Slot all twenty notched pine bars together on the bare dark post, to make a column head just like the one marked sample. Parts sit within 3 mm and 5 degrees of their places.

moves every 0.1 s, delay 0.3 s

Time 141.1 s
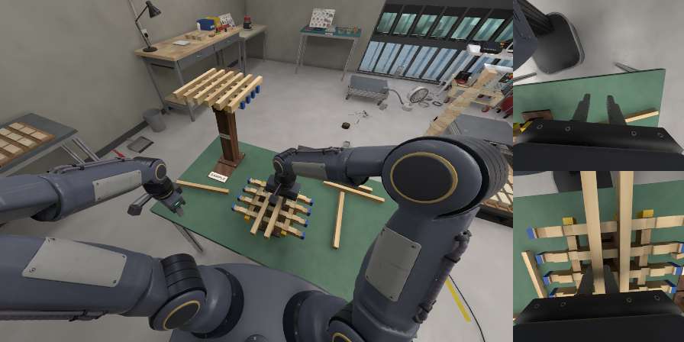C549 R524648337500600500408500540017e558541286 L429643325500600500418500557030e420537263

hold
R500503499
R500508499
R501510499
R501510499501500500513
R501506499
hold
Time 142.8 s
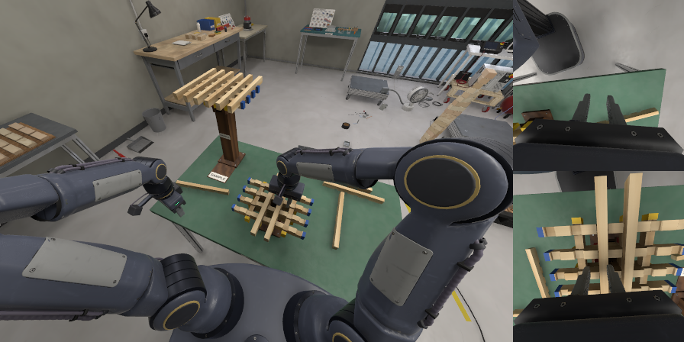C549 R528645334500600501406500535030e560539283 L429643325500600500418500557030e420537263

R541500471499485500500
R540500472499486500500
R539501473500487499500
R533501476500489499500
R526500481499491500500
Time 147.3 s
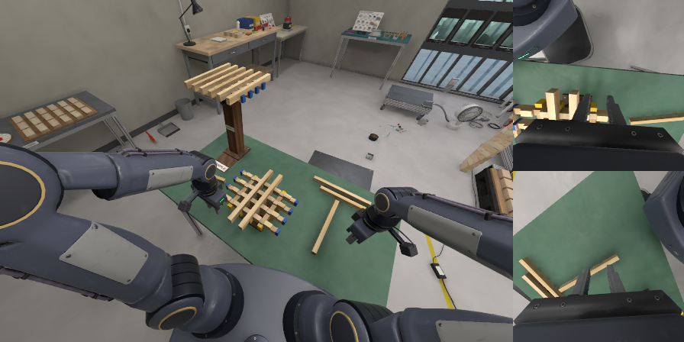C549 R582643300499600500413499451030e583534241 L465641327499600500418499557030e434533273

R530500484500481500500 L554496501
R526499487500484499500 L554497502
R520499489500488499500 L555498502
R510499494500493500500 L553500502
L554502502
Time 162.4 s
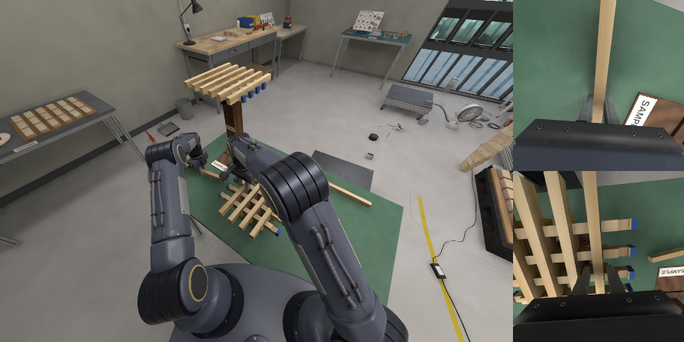C549 R488648358501600500418500558030e516556291 L424685409500600500541500591017e435588340

R554499508500482500500 L522473480499482500500
R555500508500482500500 L523474480499482500500
R555501508500482500500 L524475480500482500500
R555503508500482500500 L525475479500482500500
R554505508500482500500 L524476479500483500500
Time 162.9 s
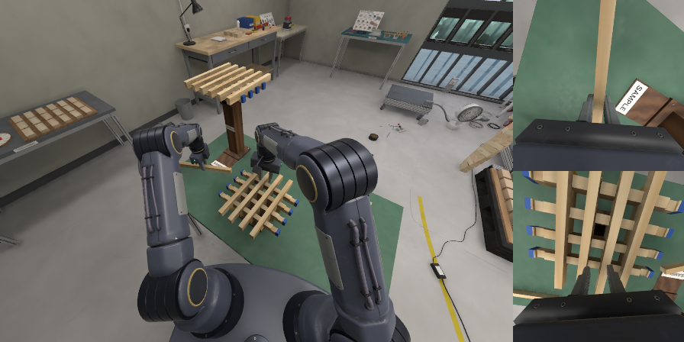C549 R513642362500600500405500531030e532549293 L433668401500600500514500599017e439570333

R554508507500482500500 L524476479499483500500
R554510507500482500500 L524476479499482500500e517479483
R553513508500482500500 L525476479500482500500
R552515508501482500500 L526477479500482500500
R550517507501482499500 L525479478499483500500
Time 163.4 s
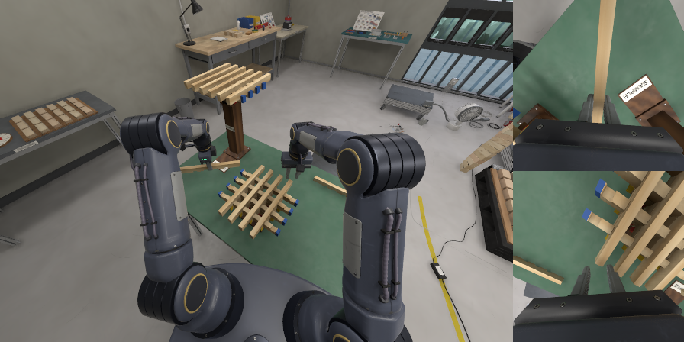C549 R542644367500600500400500497030e549549297 L445656391500600500481500598017e446556324

R551520507500482499500 L525480477499482500500
R548521507500482500500 L526482478500483500500
R549523507500482500500 L527485477500482500500
R549524507501482500500 L528488475500482500500
R547525507501482500500 L529495475499483500500
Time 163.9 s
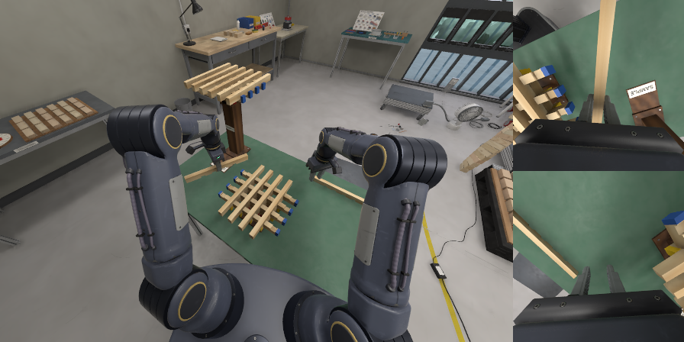C549 R572655372500600500408500461030e568558304 L460644379500600500446500584017e454544310

R546525507501482500500 L527501476499483500500
R546527507500482500500 L520510482500486500500
R545528507500482499500 L513516488500491500500
R535527505501485499500 L506517494500496500500
R524524503501489500500 L501513498
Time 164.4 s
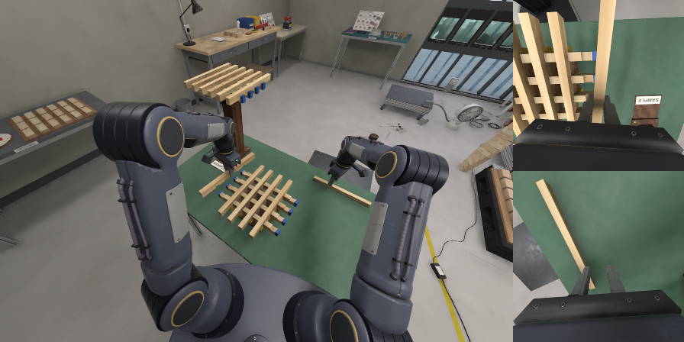C549 R595667375499600500424500435030e581568309 L473640368500600500424500565017e458539303

R512518501501494500500 L499506499
R504514500 L499501499
R499507500
hold
hold
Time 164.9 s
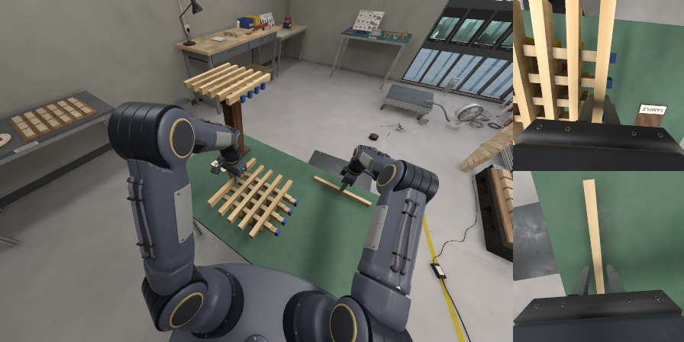C549 R612682378499600500442500419030e591584313 L477648365500600500419500558017e461540304

hold
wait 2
R498498499 L498500500
hold
R499499500
hold
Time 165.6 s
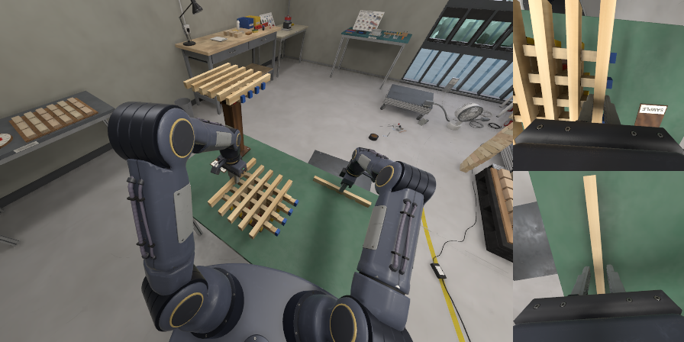C549 R612683378500600500441500419030e591584313 L477648365500600500419500558017e461540304

hold
R499506499 L499505499
R499513499 L499510499
R500515499 L500512500
R500512499 L500510499
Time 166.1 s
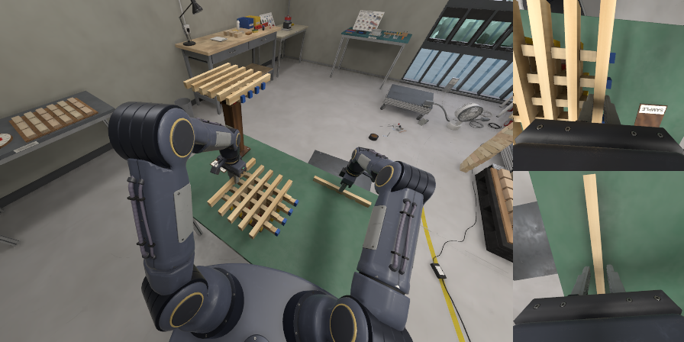C549 R611683378500600501441500419030e590584313 L476648365500600500419500558017e461540305

R499507499 L499505499
hold
hold
R500499499500500500470 L500500499500499500513
hold
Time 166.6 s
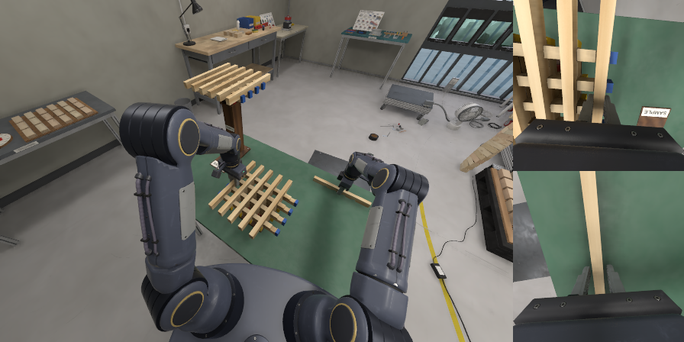C549 R611689378500600500441500419030e591589315 L476653365500600500419500558017e462542307

hold
hold
hold
hold
hold
hold
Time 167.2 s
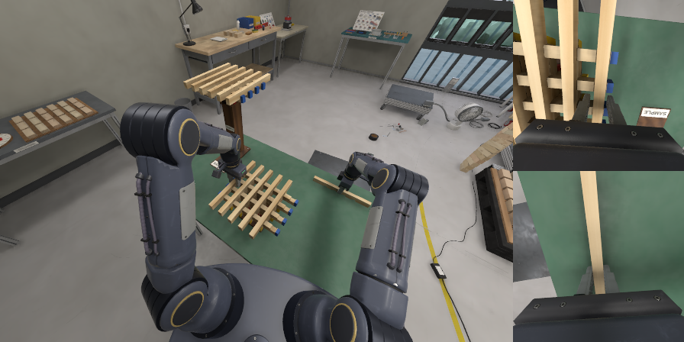C549 R611689378500600500441500419017e591589315 L476653365500600500418500558030e463542308

R499486499e495493500 L499488499
R498474498500501500500 L496477498
R491464494500507500500 L482474492e488489483
R482464488500513500500 L467479486
R474467484500516500500 L457487482
R469473481500518500500 L453495482
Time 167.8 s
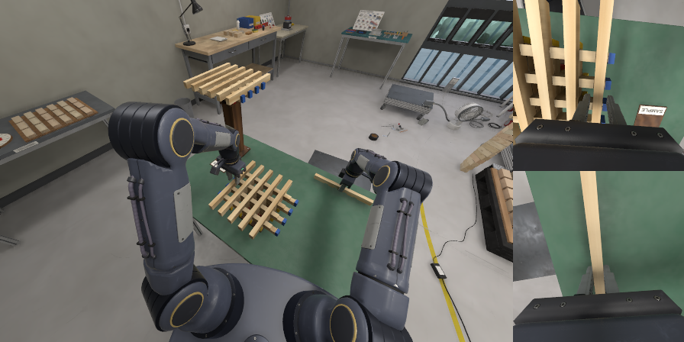C549 R610681377500600500438500421017e588581313 L473646364500600500418500558030e459539302

R467476480499518500500 L452499482
R465477479499518500500 L451500481
R465477479499518500500 L452500480
R466477479500519500500 L452500480
R467478479500518501500 L453500481
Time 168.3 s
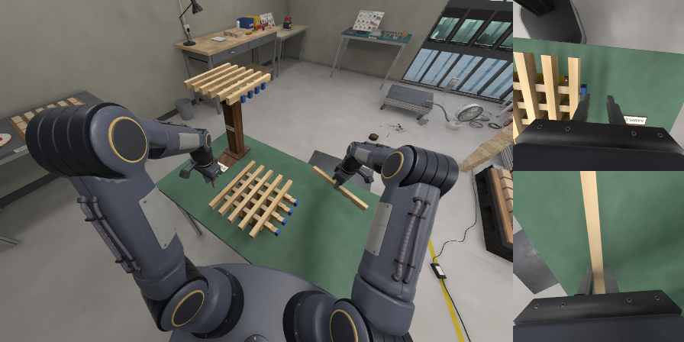C549 R596667369500600501418500443017e581565307 L452643356500600500418500558030e448536295

R466479479500518501500 L455500482
R466479479499518500500 L461500484
R465479478499518500500 L469499487
R466480478500518500500 L483499492
R466480478500519500500
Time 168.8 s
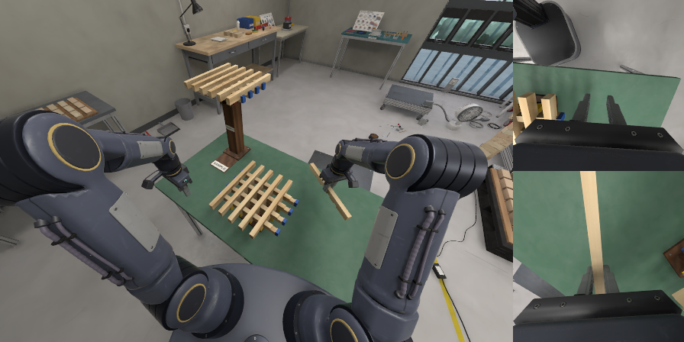C549 R575655357500600501403500477017e568548295 L425643345501600500418500558030e435535285

R465481478499519500500
R465483478499518500500
R464484478500518500500
R463485477500519501500 L500499499
R463489477500518501500
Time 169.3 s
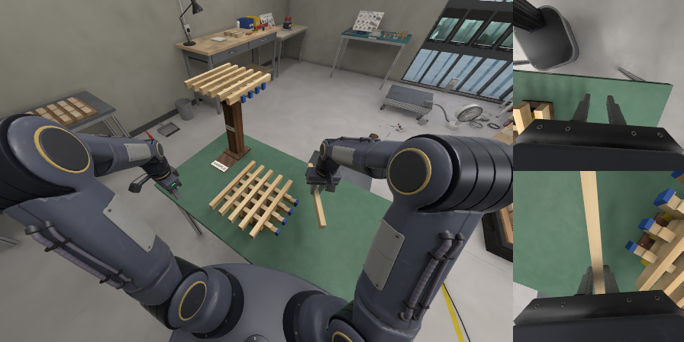C549 R559645347501600500400501508017e559541285 L420643344500600500418500558030e434535284

R462493476500518500500e479493481
R463498476500518500500e477496484
R464503477500518500500
R472510482500515500500
R482515488500510501500
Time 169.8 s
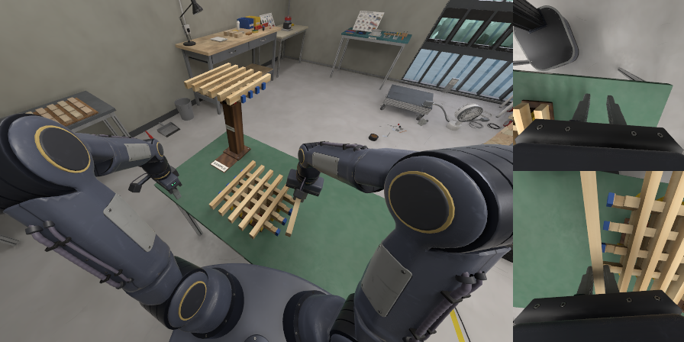C549 R538640335500600500409500541017e550535274 L420643344500600500418500558030e434535284

R492516493
R498513497
R500508499500500500500
hold
R501499499
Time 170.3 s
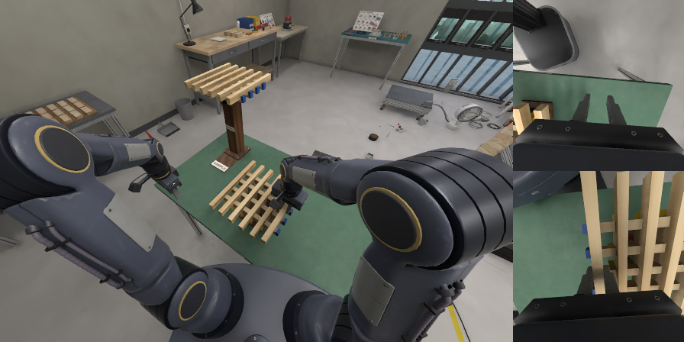C549 R527646329500600500419500558017e541535271 L420643344500600500418500558030e434535284

hold
hold
hold
L501499499
R502499499 L502499499
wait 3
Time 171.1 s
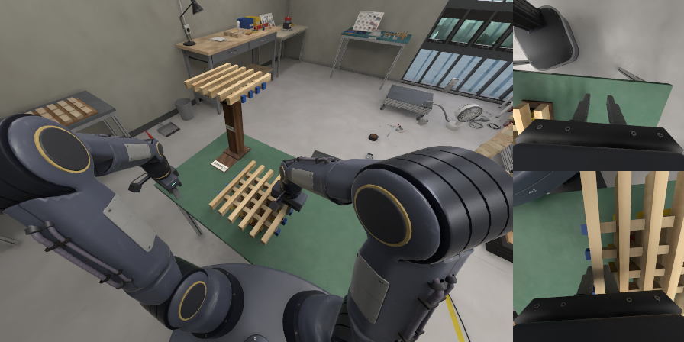C549 R527648329500600500419500558017e540536273 L420643344500600500418500558030e434535284

R501505499
R501510499
R501511499
R501510499501500500513
R501506498
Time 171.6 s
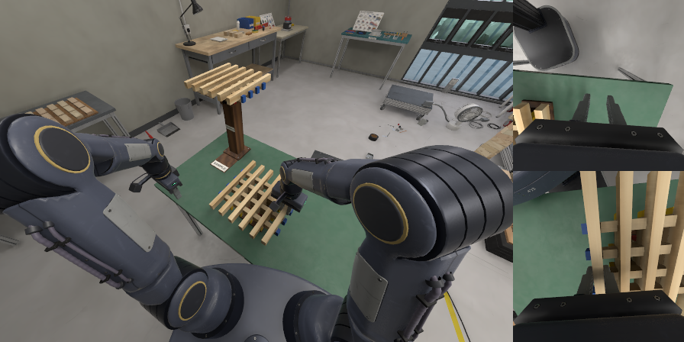C549 R528649329500600500419500558017e540536273 L421643344500600500418500558030e434535284

hold
hold
hold
hold
hold
